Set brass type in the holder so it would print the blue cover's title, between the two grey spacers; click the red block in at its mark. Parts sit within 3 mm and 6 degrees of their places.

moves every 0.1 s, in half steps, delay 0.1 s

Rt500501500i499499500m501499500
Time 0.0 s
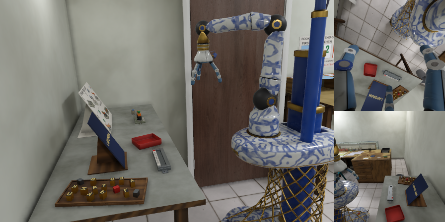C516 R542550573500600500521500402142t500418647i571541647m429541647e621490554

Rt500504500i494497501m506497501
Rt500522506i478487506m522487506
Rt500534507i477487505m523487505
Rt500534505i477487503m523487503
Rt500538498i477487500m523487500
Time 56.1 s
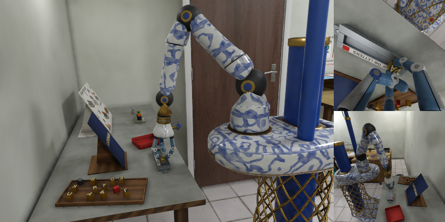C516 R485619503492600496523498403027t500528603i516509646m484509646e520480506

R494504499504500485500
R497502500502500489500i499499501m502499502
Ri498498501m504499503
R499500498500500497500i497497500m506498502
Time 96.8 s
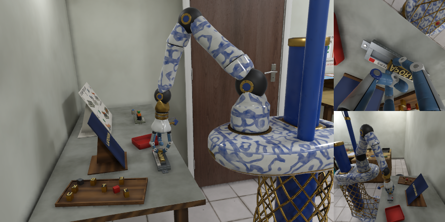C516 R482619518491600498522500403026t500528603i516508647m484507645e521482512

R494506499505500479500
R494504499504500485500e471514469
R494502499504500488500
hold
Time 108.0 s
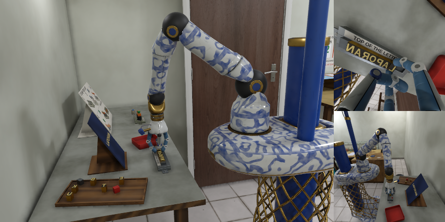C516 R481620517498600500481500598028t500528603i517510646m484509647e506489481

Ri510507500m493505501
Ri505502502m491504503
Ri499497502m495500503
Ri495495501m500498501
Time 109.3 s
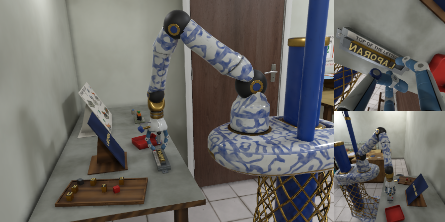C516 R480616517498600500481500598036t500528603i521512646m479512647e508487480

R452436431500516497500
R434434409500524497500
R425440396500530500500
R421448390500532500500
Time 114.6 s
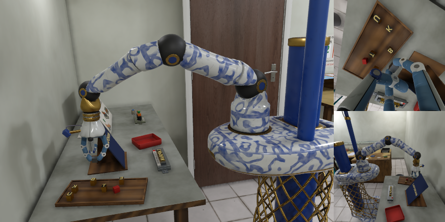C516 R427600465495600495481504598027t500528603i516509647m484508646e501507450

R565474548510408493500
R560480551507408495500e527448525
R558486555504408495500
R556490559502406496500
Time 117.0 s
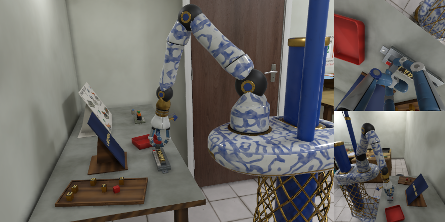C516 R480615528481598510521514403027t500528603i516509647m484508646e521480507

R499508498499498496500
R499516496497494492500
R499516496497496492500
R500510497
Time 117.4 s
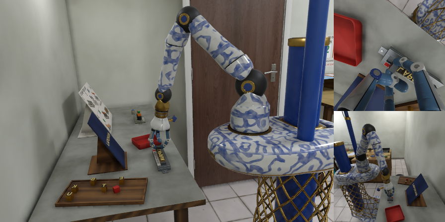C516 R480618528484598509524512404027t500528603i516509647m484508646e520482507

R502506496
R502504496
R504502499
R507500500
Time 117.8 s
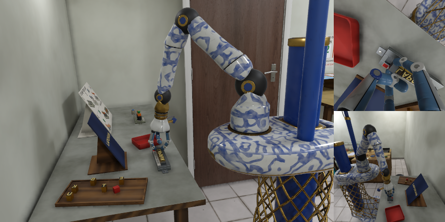C516 R480619527485598508524512404027t500528603i516509647m484508646e518483507

R502500499501500492500
R496502498503500483500
R493504497505500479500i498499500m502501502
R494502499505500482500i497499500
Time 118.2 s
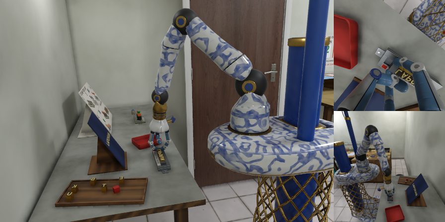C516 R480620527492599510524511404027t500528603i516509647m484508646e516484505

R496502501504500485500i496498499m504502502
R496500501504500488500i494497498m507501500
R497500500501500492500i492497496m508501498e486508480
Ri490496495m509500496
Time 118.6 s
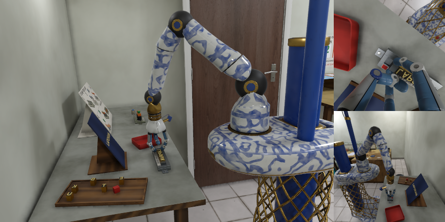C516 R479620527502599512526511404028t500528603i517509648m484509649e512486499

Ri489496494m509500495
Ri488497494m508501495
Ri497501496m503503497
Ri502504497m501504498
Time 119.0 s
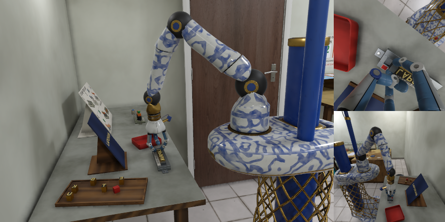C516 R479620527503599512526511404027t500528603i515508646m483509647e511487498

Ri507506498m499505499
Ri510506500m498505501
Ri512505503m496503503
Ri503500503m497499503
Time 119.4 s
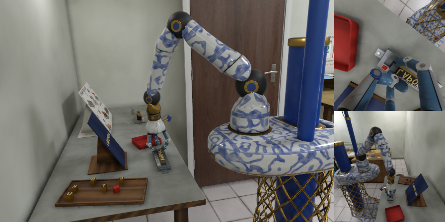C516 R479620527503599512526511404037t500528603i523514644m481514647e511487498

Ri497497502m498497501
R500502500m497494501
Ri496497500m496493500
Rm496494499
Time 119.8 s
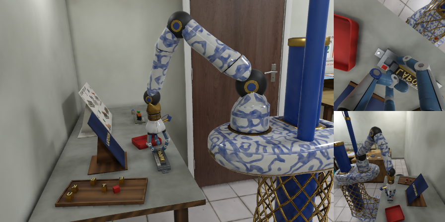C516 R479620527503599512526511404035t500528603i523513647m480510648e511486498

Rm496497499
Ri499500500m498503500
Rm501509500
R500498500m504513501
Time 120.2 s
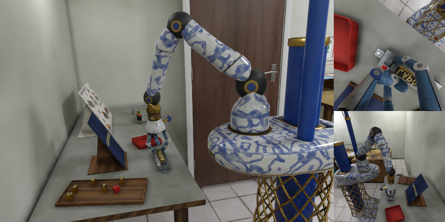C516 R479620527503599512526511404035t500528603i522512647m477507647e511487498

R500490500m505515501
R500478497m505510501
R494460485500498500500m500498500
R484446467497496500500m498491500
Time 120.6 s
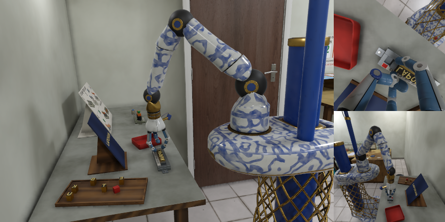C516 R479617526503599512526511404038t500528603i521512647m483523648e512485498

R472438439491494501500m497491499
R463434416487490502500m498495499
R456438402487488502500
R453446394487486502500
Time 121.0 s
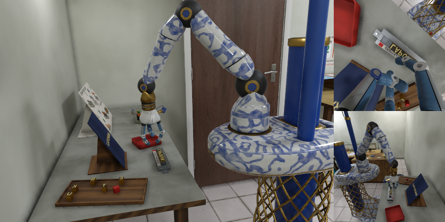C516 R473604512501600506531506405035t500528603i521512647m480513647e519478493

R451458391488484501500
R449468389493484500500
R449484385497484500500
R448498383500484500500
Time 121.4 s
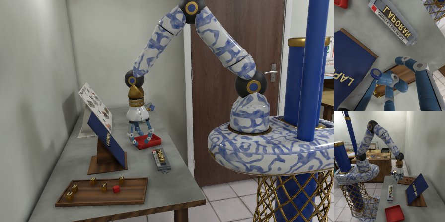C516 R463595489500600500541500409035t500528603i521512647m479513647e521475486

R449516385500484500500
R450530386498484501500
R453546391498486501500e452552445
R455558400498488501500e453558443
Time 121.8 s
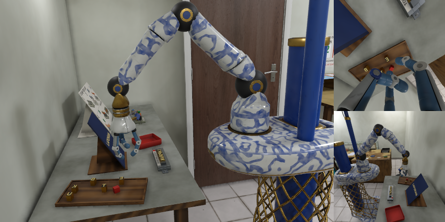C516 R452599465501600501552500414035t500528603i521512647m479513647e513481475

R463560419498490501500e458558454
R473552441500492503500
R485540469
R495530489
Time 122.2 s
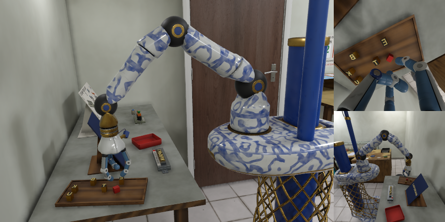C516 R446611450501600500557500418035t500528603i521512647m479513647e504493465

R500516500
hold
hold
hold
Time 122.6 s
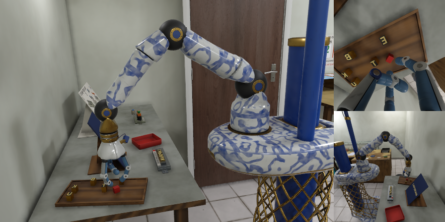C516 R445614449500600500557500418035t500528603i521512647m479513647e503496464

R495510511
R493520517
R493528515
R499530506
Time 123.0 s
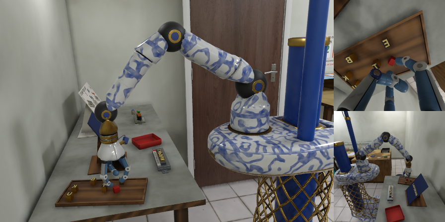C516 R444616451500600500557500418035t500528603i521512647m479513647e502497465

R500524500
R500516500
R500510500
hold
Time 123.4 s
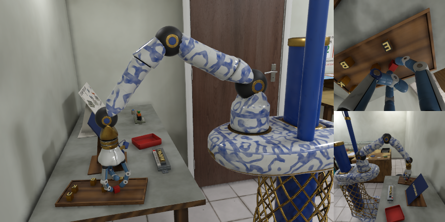C516 R444621451500600500557500418035t500528603i521512647m479513647e500500465

R500502500
hold
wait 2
Ri494497500m506496500
hold
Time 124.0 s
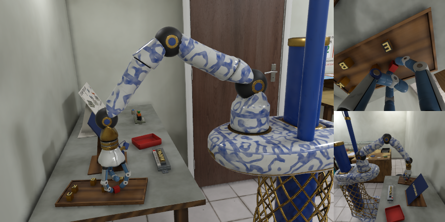C516 R444622451500600500557500418035t500528603i521512647m479513647e499501465

hold
Ri496498499m503498499
Ri494498498m505497498
Ri492497497m507497497
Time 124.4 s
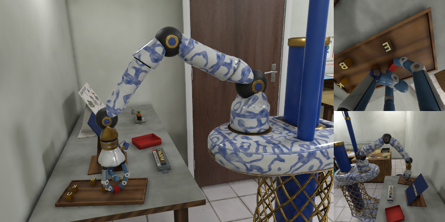C516 R444621451500600500557500418029t500528603i517509647m483509647e499501465

Ri491497497m509497497
Ri490498496m511498496
Ri489499496m512498496
Ri489500495m513499495
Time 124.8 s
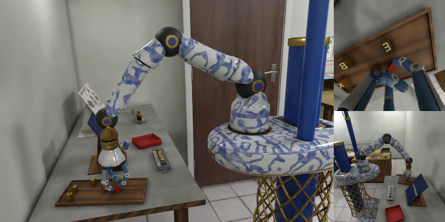C516 R444622451500600500557500418027t500528603i516508647m484508647e499501465

hold
hold
R500488500
R501476502499502498500
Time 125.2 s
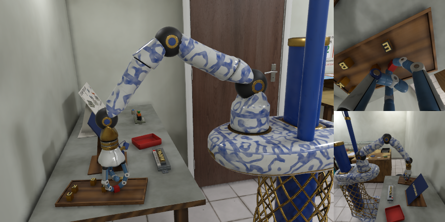C516 R444621451500600500557500418027t500528603i516508647m484508647e499501465

R506456513
R512438528500504500500
R526426558500508500500
R538426586500510500500
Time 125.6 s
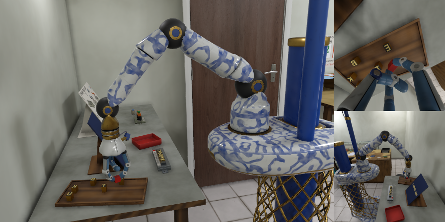C516 R446611455500600500555500417027t500528603i516508647m484508647e503495468

R544432606500514500500
R548442615500516497500
R551456618500516497500
R551470623500516497500
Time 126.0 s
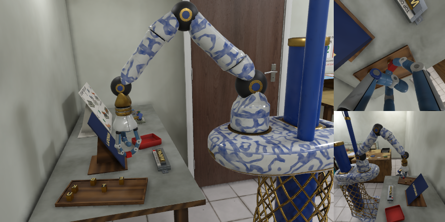C516 R455598477499600500547500412027t500528603i516508647m484508647e513481479

R552486624500518497500
R554500623500518500500e526484548
R553520622497516507500e523492554
R553536619494516512500e520500571
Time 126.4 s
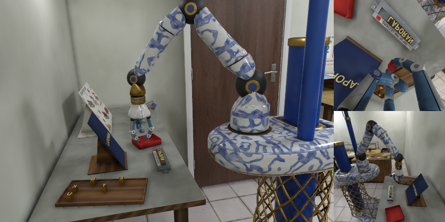C516 R466596503499600499536500407027t500528603i516508647m484508647e521475490

R551552615493514517500
R548560608492512520500
R541562586494510516500
R530554564495508511500
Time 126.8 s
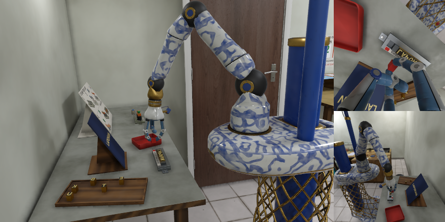C516 R476607526486599494526498404027t500528603i516508647m484508647e525477508

R516544533
R505530511
R502516499
hold
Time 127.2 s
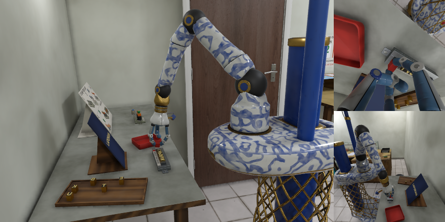C516 R479616532483598493524497403027t500528603i516508647m484508647e526483520

R500500500
hold
hold
R499502496500502503500
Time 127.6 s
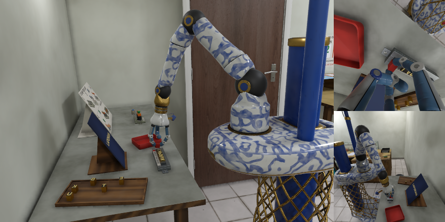C516 R479616532483598493524498403027t500528603i516508647m484508647e526483520

R500506493
R500510490501500502500
R501510492
R501510494
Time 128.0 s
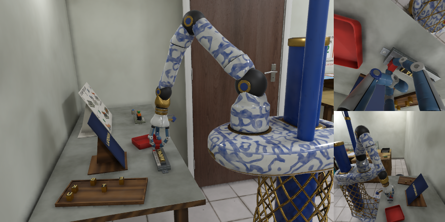C516 R479617531482598494524498403027t500528603i516508647m484508647e526484520

R502508499
R500506500
hold
R503500500
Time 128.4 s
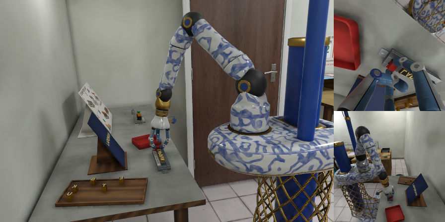C516 R479619530482598494524498403027t500528603i516508647m484508647e525485521

R506500501
R503502500501500492500
R497504502503500483500
R493504500505500479500i498500501m501501500
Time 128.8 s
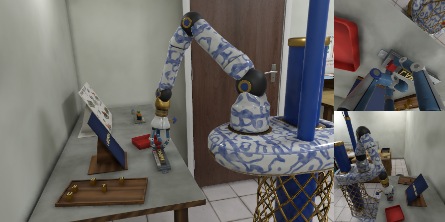C516 R479619531487599495524498403027t500528603i516508646m484508647e522485518

R493504500503500481500i497501500m502501499
R496502501504500485500i496501500m503501499
R496502501504500488500i493500498m505501498
R497500500i491499497m506500497
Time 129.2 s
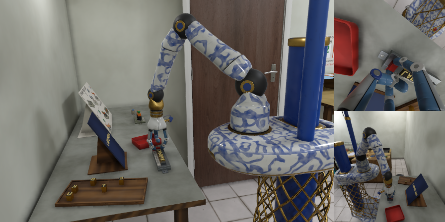C516 R479620531497600497523497403029t500528603i517510648m483509647e516487512

Ri490498496m508499497
hold
hold
hold
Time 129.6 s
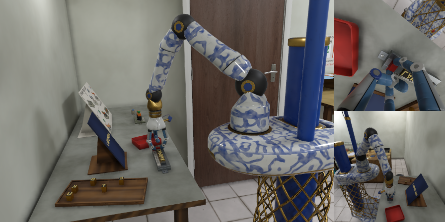C516 R479620531499600497523497403028t500528603i517509647m484510647e515488511

hold
Ri506503500m492505500
Ri508505500m489506499
Ri511506500m490506498
Ri504503500m495502500
